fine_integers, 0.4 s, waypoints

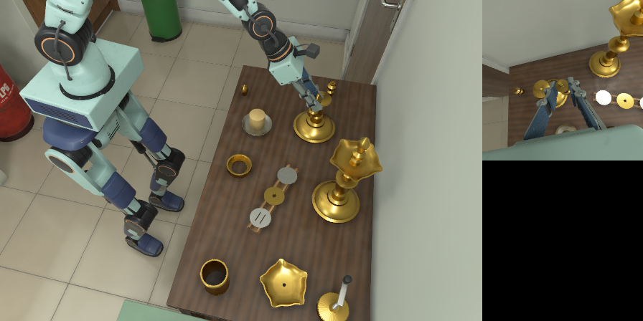R 636 161 211, 57 11 -81, 17 -98 -1, 26. Base. Camera 676 -526 932, -19 51 -84, 94 34 -1
63573,16094,21115,-29203,-2524,-9400,2587,0,0,0

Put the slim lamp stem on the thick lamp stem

64585,22873,23090,-28372,-4513,-9800,0,-1,14,1
